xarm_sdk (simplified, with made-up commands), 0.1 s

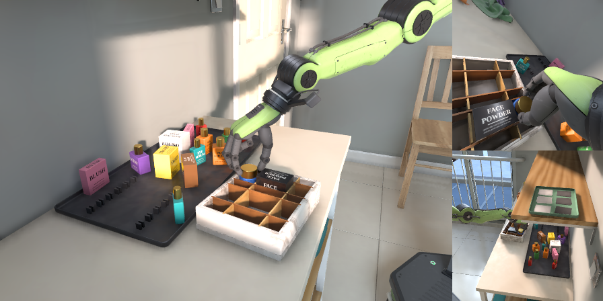R 732 -323 858, 3 2 -100, 93 -37 2, 36, tips 15 21 124, 24 72 126, 7 72 125, -10 43 56. Base. Camera 1137 182 1189, -51 -75 -41, -82 57 -1
arm.set_servo_cartesian([731.8, -322.8, 857.7, 179.0, -1.9, 68.3])
arm.set_gripper_position(321)
arm.move_thumb(14.7, 20.7, 124.3)
arm.move_index(23.9, 71.8, 125.9)
arm.move_middle(6.9, 72.1, 125.2)
arm.move_ring(-9.9, 42.8, 55.5)
base.move(0.0, 0.0, 0.0)

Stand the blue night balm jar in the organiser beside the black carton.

arm.set_servo_cartesian([731.9, -323.0, 864.5, 179.0, -2.1, 68.4])
arm.set_gripper_position(329)
arm.move_thumb(14.8, 20.2, 124.3)
arm.move_index(23.9, 71.9, 125.8)
arm.move_middle(7.1, 72.4, 125.1)
arm.move_ring(-9.9, 42.4, 55.8)
base.move(0.1, 0.0, 0.0)
